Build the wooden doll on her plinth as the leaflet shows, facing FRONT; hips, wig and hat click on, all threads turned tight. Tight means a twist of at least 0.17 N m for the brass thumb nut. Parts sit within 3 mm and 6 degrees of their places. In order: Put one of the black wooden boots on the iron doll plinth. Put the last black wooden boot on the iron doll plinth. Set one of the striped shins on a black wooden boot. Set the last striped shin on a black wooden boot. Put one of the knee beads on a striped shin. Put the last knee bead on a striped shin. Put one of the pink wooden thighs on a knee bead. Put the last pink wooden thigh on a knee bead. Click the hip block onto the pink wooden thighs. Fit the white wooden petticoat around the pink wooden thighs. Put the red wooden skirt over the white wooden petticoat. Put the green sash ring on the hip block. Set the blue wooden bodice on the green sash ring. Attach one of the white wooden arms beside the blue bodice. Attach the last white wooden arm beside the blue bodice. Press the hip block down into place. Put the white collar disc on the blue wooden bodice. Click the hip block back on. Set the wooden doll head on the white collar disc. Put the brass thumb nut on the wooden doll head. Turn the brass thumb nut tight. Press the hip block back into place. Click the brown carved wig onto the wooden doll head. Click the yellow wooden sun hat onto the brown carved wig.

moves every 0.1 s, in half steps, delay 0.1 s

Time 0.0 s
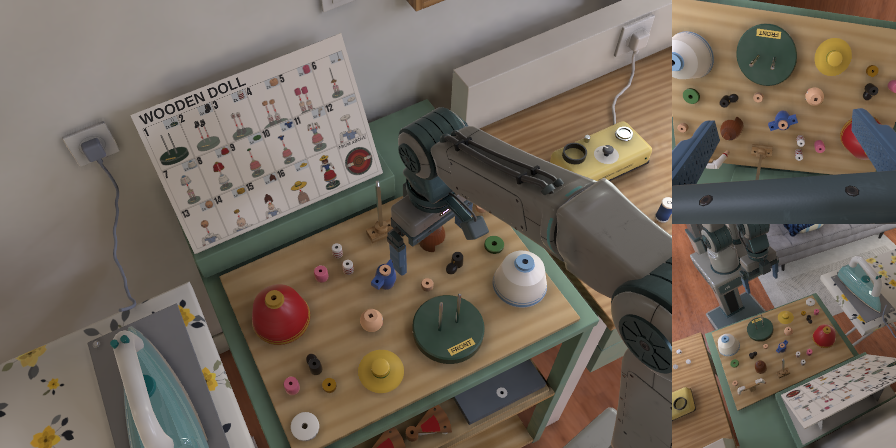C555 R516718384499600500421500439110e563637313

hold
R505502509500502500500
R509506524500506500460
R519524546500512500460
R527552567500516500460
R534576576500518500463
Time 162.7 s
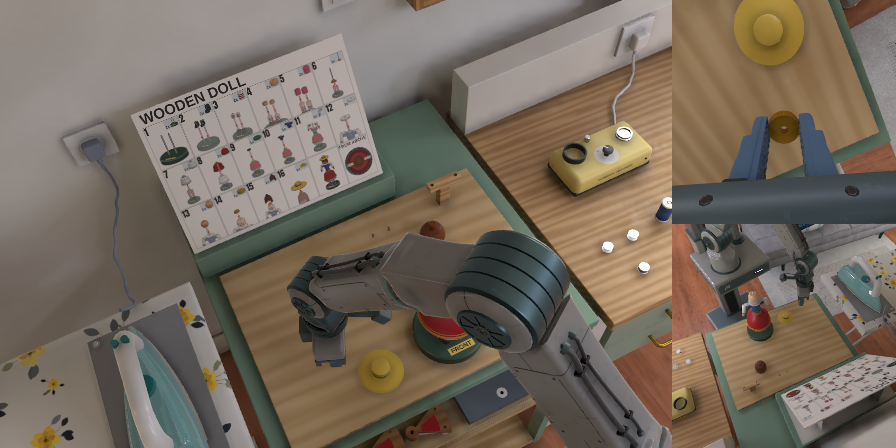C555 R476767365500600500505500400024e531651328

R560404529500466500500
R565408531500464500500
R569412533498462499500
R570414533498460499500
R574418535500458500500
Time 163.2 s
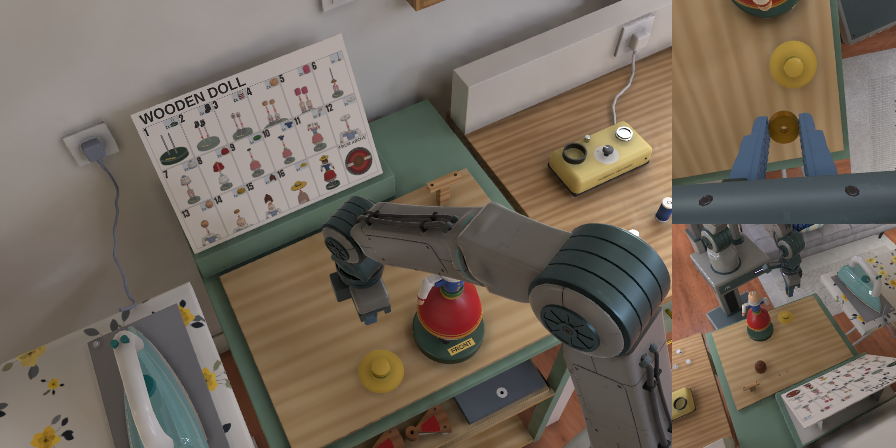C555 R491743372500600500535500406024e549642321

R578422537500456500500
R580426538500454500500
R581434538500454500500
R581444538501454498500
R567464532501462498500
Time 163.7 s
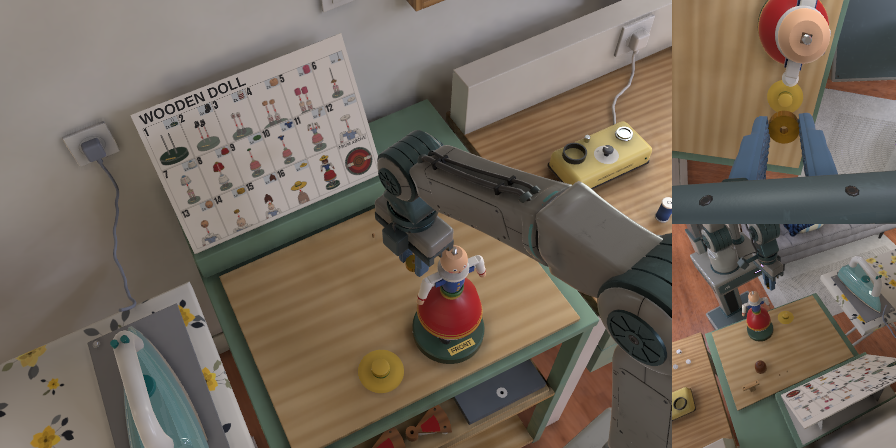C555 R511723381499600500568500426024e562638315

R549484524498472499500
R527502512498484499500
R513508506
hold
hold
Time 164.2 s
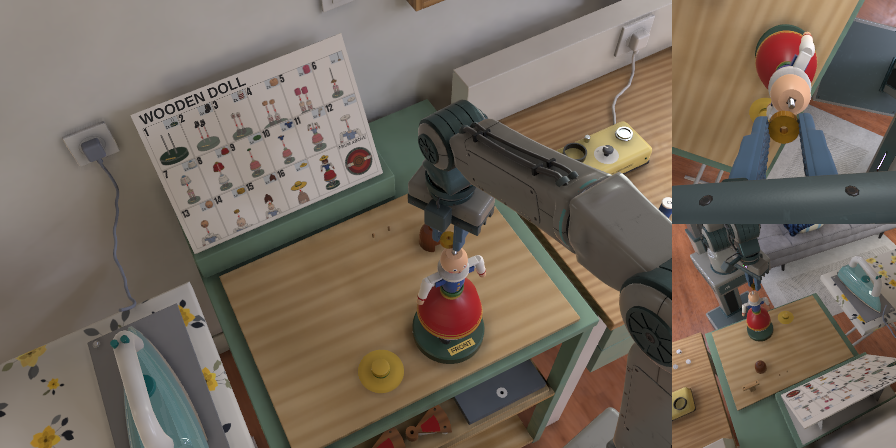C555 R522719386500600499582500442024e565637314

hold
R511512500
R519522502
R516526503
R506524501
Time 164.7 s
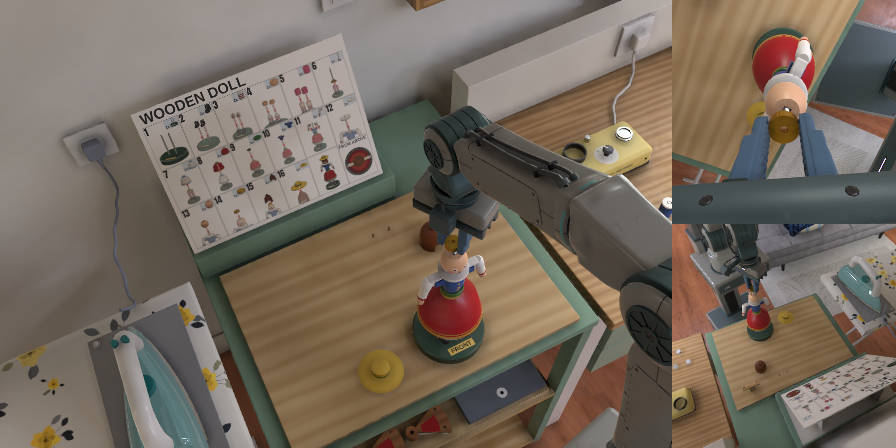C555 R524723386500600499582500442024e565637314

R500520500
R500516500
hold
R500504500
hold
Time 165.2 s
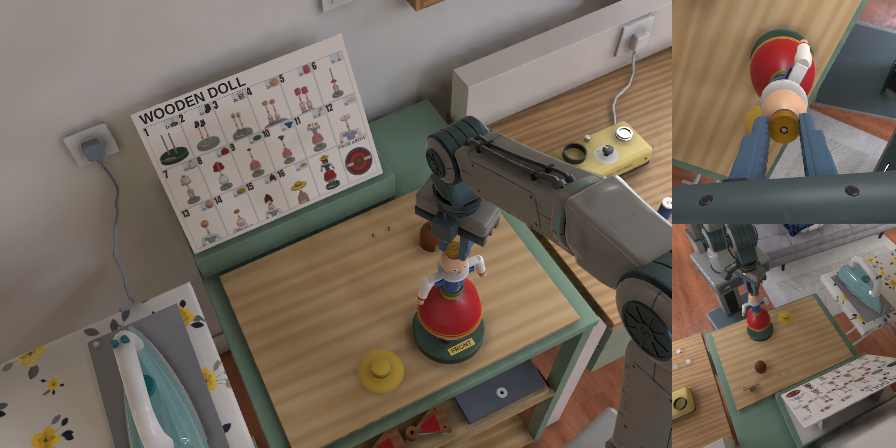C555 R525727386500600500582500442024e564637315

hold
R500500500500500500509
hold
R500500500500516500500
R500500500500544500509
R500500500500576500500
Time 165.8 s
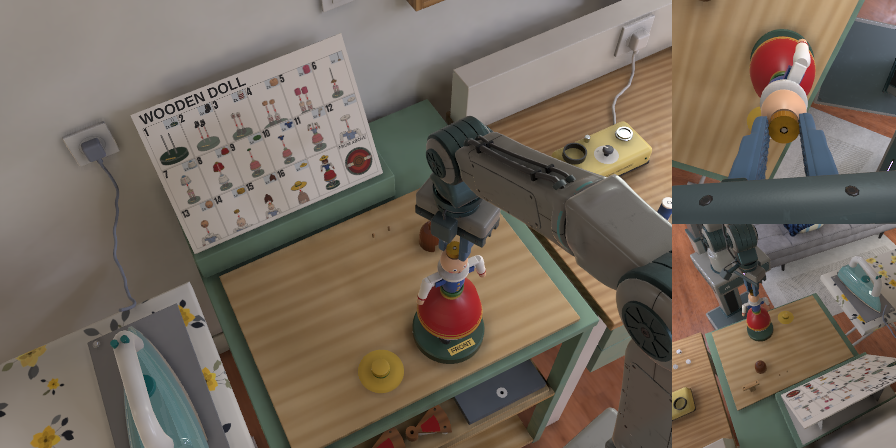C555 R525727386500600500577500437024e564637315

R500500500501604498500
R500500500501620498500
R500500500501626498500
R500500500501626498500
R500500500501626498500
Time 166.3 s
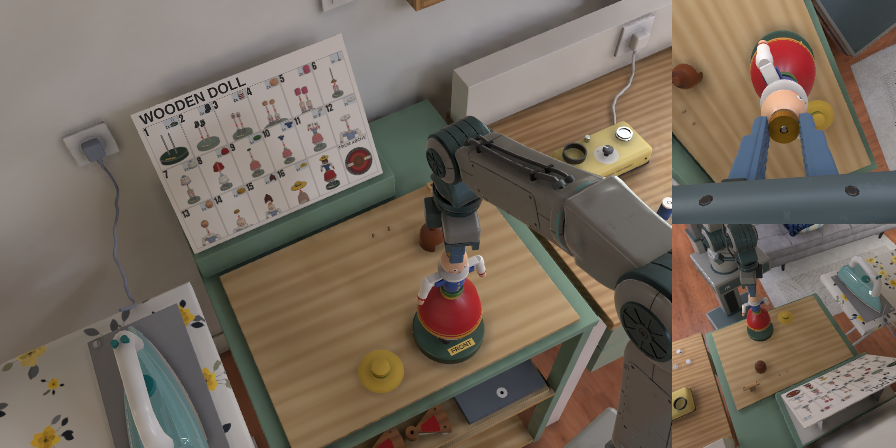C555 R525727386500600499494499400025e564637315

R500500500503628499500
R500500500503628499500
R500500500501626498500
R500500500500626500500
R500500500500628500500
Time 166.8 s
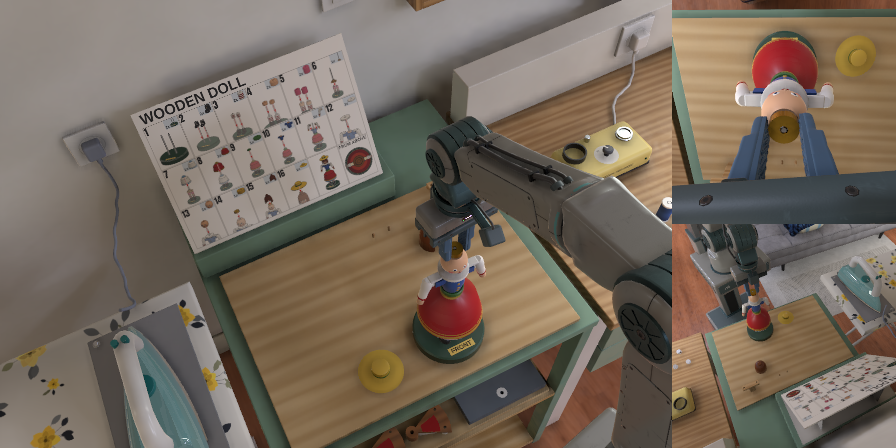C555 R525727387500600499408500460025e563637315

R500500500503628499500
R500500500501628498500
R500500500501626498500
R500500500500628500500
R500500500503628499500
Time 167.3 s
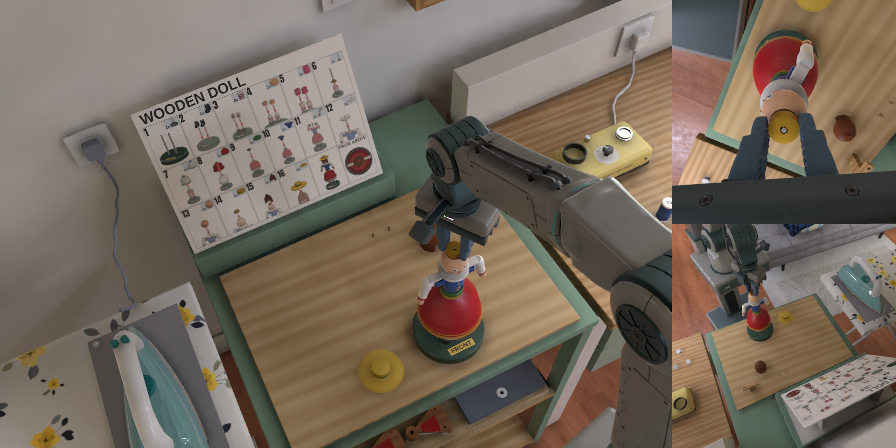C555 R525727387500600499423501564025e563637314

R500500500503628499500
R500500500503626499500
R500500500502626501500
R500500500500628500500
R500500500501618498500
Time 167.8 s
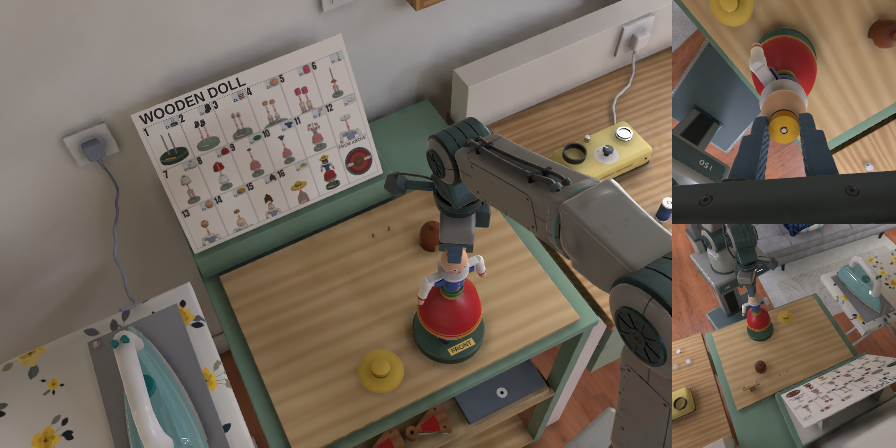C555 R525727386500600500523500597025e563637314

R499500502501598498500
R500500500503566499500
R500500500502532501500
R500500500500510500500
hold
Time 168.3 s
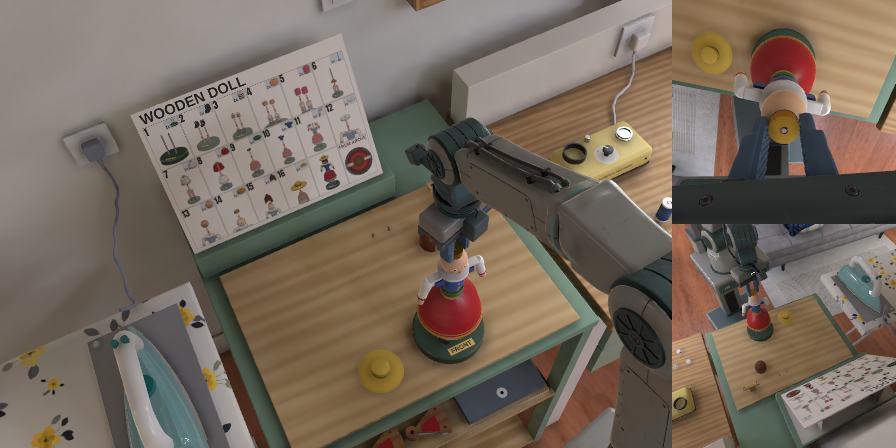C555 R525727386500600500575500566025e562637314

hold
R500500500500470500510
R499500502499438502505
R499498502499406502500
R500498500499388502500
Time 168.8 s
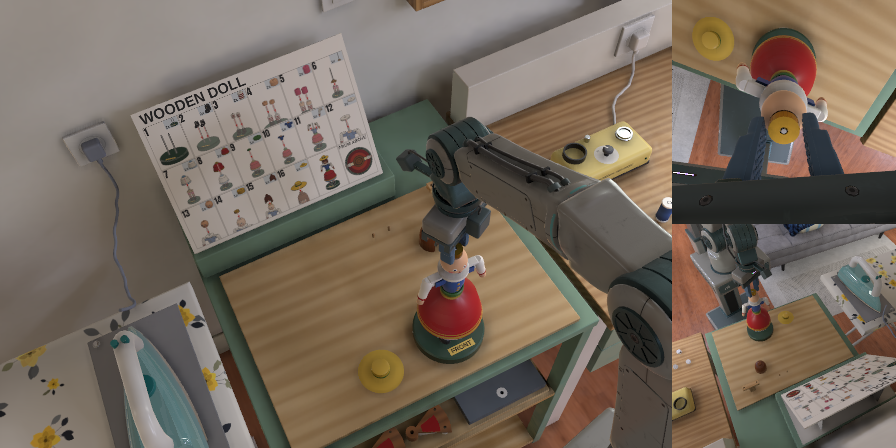C555 R525727387500600500554500584030e562637314

R501498498500376500500
R500500500498374499500
R500500500498372499500
R500500500497372501500
R500498500499374502500
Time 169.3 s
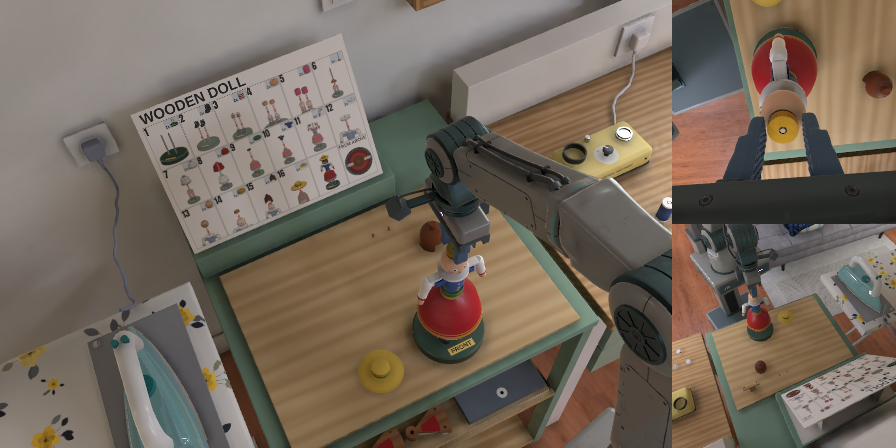C555 R525727387501600500452500588030e563637314

R500498500499374502500
R500500500499374502500
R502500501497374501500
R500500500498374499500
R500500500500372500500
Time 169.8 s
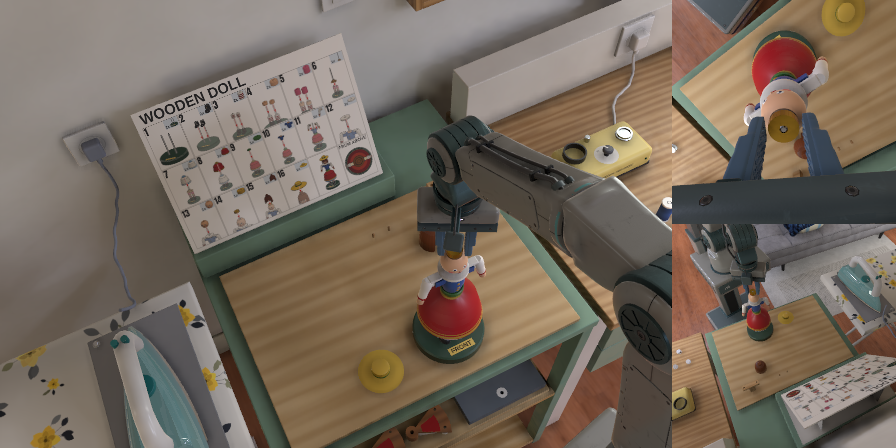C555 R525726387500600499400500497030e563637314

R500500500499372502500
R502500501499374502500
R500500500499374502500
R500500500500374500500
R500500500500372500500
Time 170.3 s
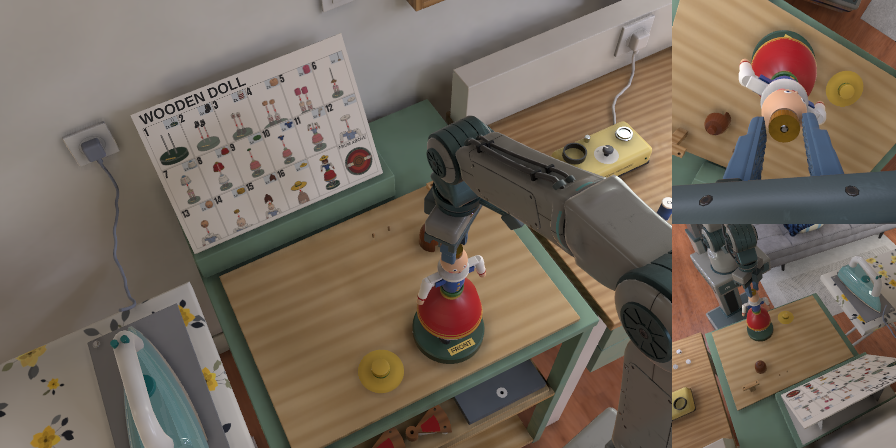C555 R525726387500600500457500410030e564637315

R500500500500372500500
R500500500497374501500
R500500500497374501500
R500500500499374502500
R500500500499372502500
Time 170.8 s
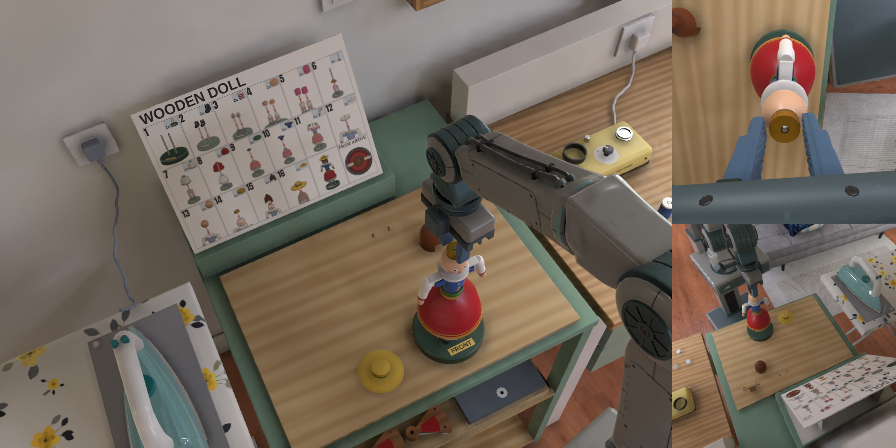C555 R525727387500600499561499421030e564637315

R500500500499374502500
R499500502500376500497
R500500500500392500496
R501500498499420502500
R500500500499482502497
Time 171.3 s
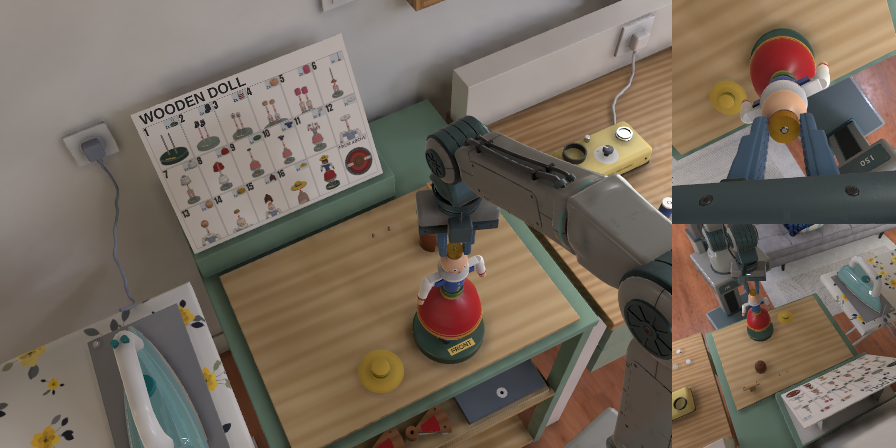C555 R525726387501600500599500511026e565637316

R500500500500542500500
R500500500501588498500
R500500500501612498500
R500500500503624499500
R500500500503628499496
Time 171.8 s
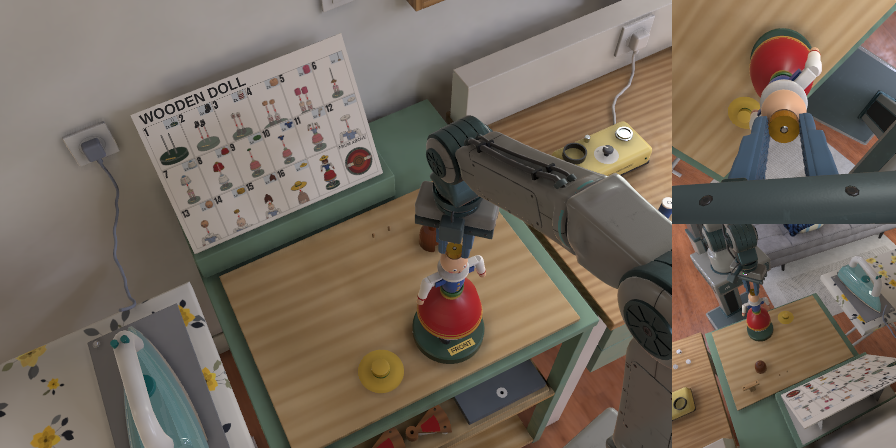C555 R525727387500600499591500458024e565637315

R500500500501628498509
R499500502500626500500
R499500502500626500500
R500500500501626498500
R500500500501626498500
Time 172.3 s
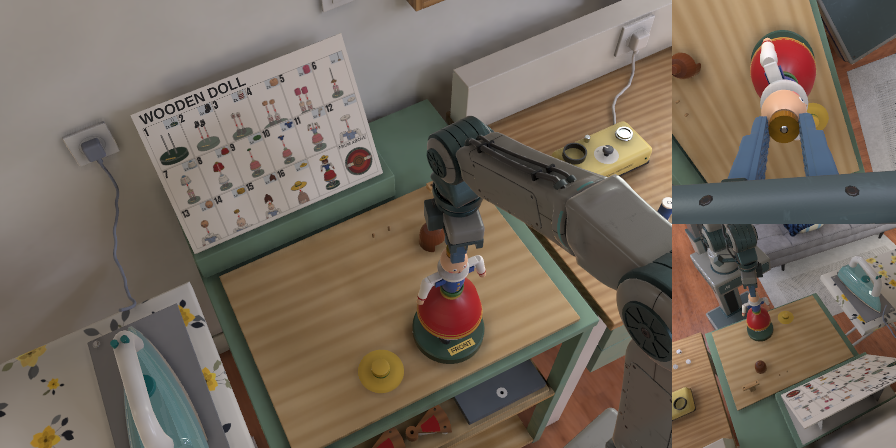C555 R525727387500600500504500400024e564637315

R500500500501626498500
R499500502503628499500
R499500502503628499500
R500500500503626499500
R500500500500626500500
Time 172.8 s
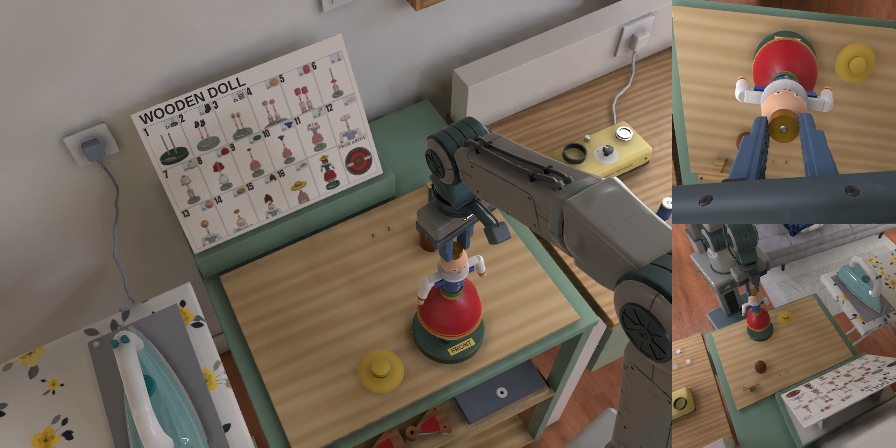C555 R525727387501600500413500451025e564637315

R500500500500626500500
R500500500500626500500
R500500500503626499500
R500500500503626499500
R500500500501626498500
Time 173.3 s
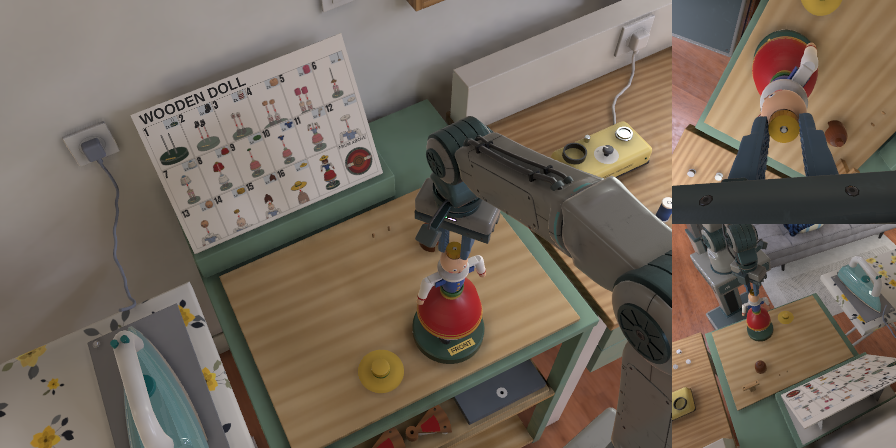C555 R525727387500600500417500555024e563637315

R500500500500628500500
R500500500501628498500
R500500500503626499500
R499500502503626499500
R499500502502624501500
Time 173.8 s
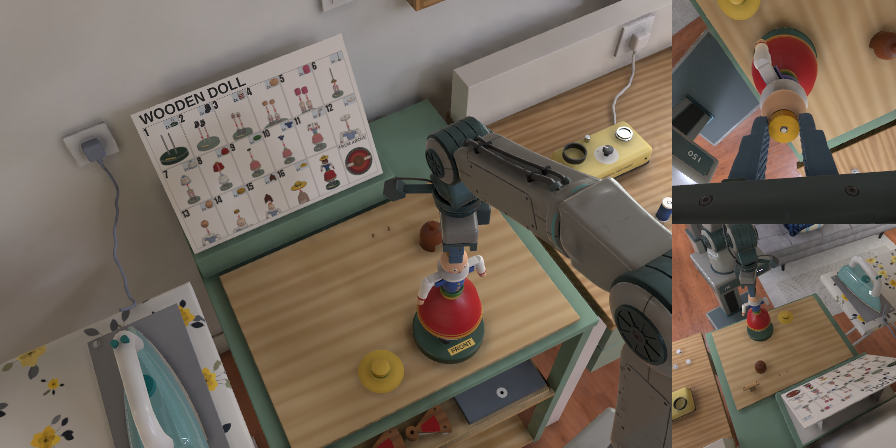C555 R525727387500600500511500599024e563637314

R499500502500608500500
R500500500501584498500
R500500500501548498500
hold
hold
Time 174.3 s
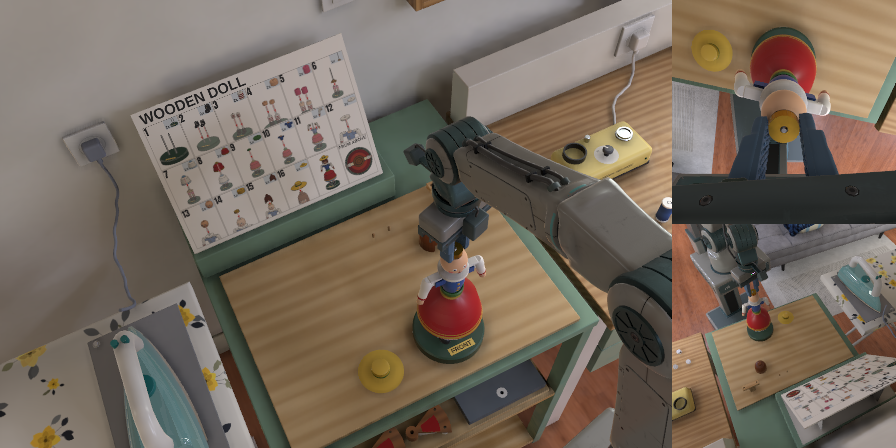C555 R525727386500600500574500567024e562637314

hold
R500500500500472500510
R500500500499440502505
R500500500499406502500
R500500500499386502500
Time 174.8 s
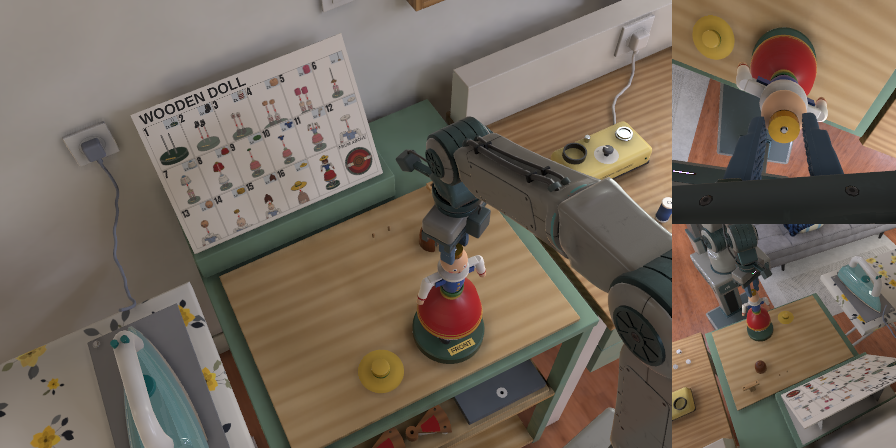C555 R525727387500600500554500584029e562637314

R500498500500376500500
R500498500499374502500
R500500500497374501500
R499500502497374501500
R499500502500374500500
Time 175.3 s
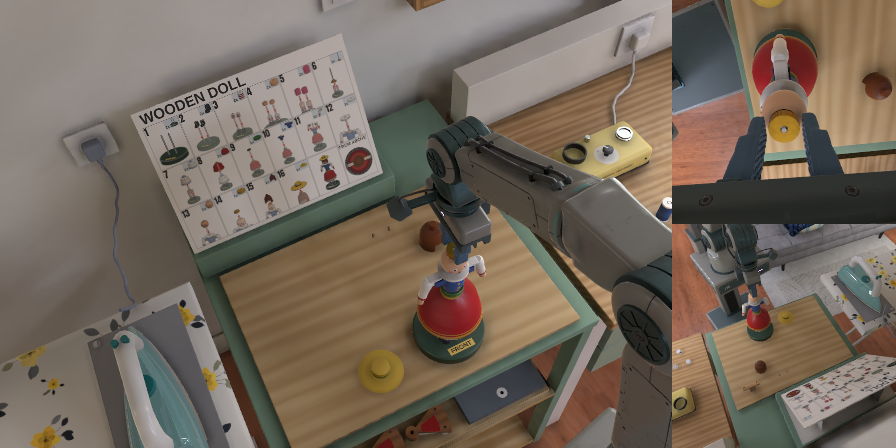C555 R525727386500600499451501587029e563637314

R500500500499374502500
R501500498499372502500
R500500500499372502500
R500500500500374500500
R502500501500374500500
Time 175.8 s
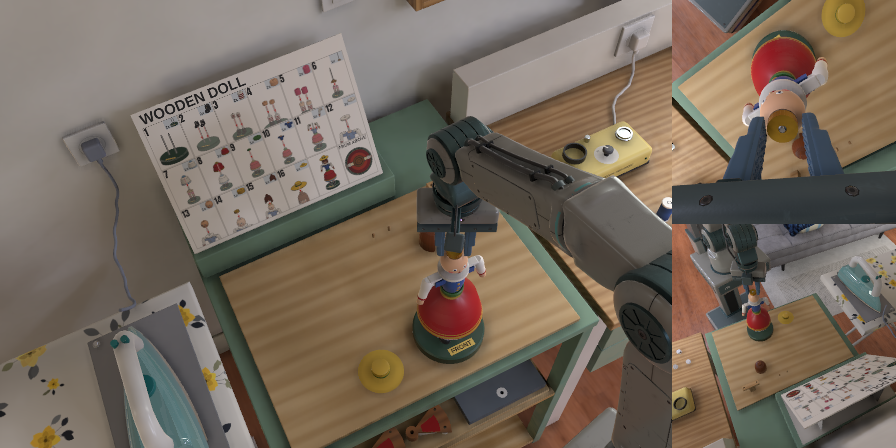C555 R524727387500600500400500507029e564637315

R500500500498374499500
R500500500498374499500
R500500500499374502500
R500500500499374502500
R500500500499374502500
